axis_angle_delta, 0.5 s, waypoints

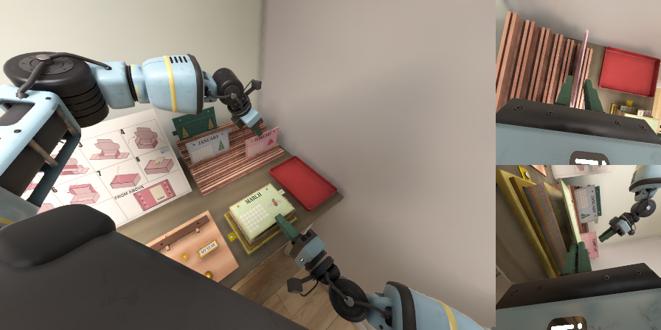R 425 23 66, 55 83 -1, 0 2 100, 3. L 679 188 160, 43 -27 -86, -57 -82 -2, 22. Base. Head 22 47. Camera 200 30 516, 63 25 -73, 37 -93 0

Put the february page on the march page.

right position: 0.1 0.0 -0.2; rotation: -0.82 0.57 -0.01 3.2; gripper: 0.0
left position: -0.2 -0.2 -2.6; rotation: -0.16 0.25 0.95 0.9
base: 0.0 0.0 0.0
head: -0.1 0.0
